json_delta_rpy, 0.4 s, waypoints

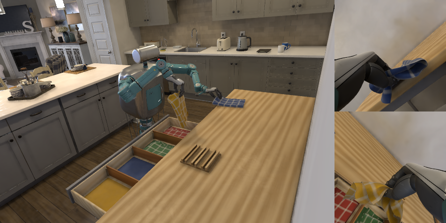R 581 -238 1117, 5 0 -100, 100 0 5, 2, tips 14 32 126, 22 47 124, 4 50 125. L 625 292 893, 70 0 -71, -71 0 -70, 1, tips 15 -35 125, 19 -50 126, 4 -51 126. Base. Camera 1303 -1304 1616, -56 71 -43, 81 58 -11

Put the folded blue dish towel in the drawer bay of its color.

{"right": {"position": {"x": 0.1, "y": 0.2, "z": 0.3}, "grip": 0.00, "thumb": {"thumb_x": 3.2, "thumb_y": 27.0, "thumb_z": -9.9}, "index": {"index_x": -2.7, "index_y": -12.9, "index_z": -6.0}, "middle": {"middle_x": 0.6, "middle_y": -8.0, "middle_z": -4.2}}, "left": {"position": {"x": 30.8, "y": 0.3, "z": 127.3}, "rotation": {"roll": 0.3, "pitch": 26.3, "yaw": 0.1}, "grip": 0.00, "thumb": {"thumb_x": 2.8, "thumb_y": -25.0, "thumb_z": -9.3}, "index": {"index_x": 0.0, "index_y": 17.2, "index_z": -7.7}, "middle": {"middle_x": 0.8, "middle_y": 9.1, "middle_z": -5.1}}, "base": {"forward": 0.0, "left": -0.1, "turn_left": 0.0}}
